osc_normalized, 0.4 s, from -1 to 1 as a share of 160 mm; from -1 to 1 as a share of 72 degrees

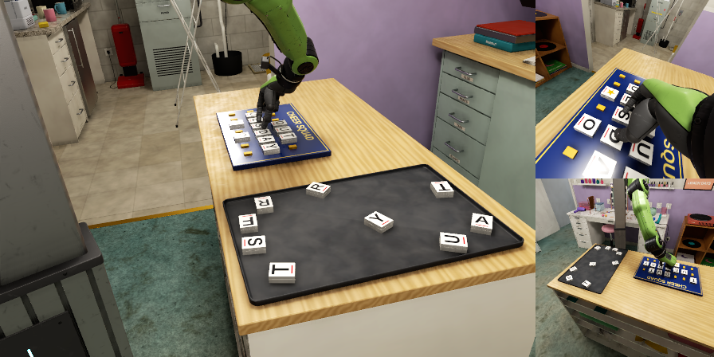R 196 -637 930, 7 35 -93, 95 -30 -4, 22, tips 15 21 124, 15 72 125, 7 44 69, -10 41 61. Base. Camera -734 -86 1344, 75 -45 -48, -54 -84 -7

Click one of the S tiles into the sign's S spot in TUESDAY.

[-0.047, 0.019, -0.047, -0.021, 0.016, -0.012, 0.57, 0.001, 0.006, 0.000, 0.000, 0.000, 0.000, -0.006, -0.001, 0.022, 0.000, -0.007, 0.024, 0.000, 0.000, 0.000]
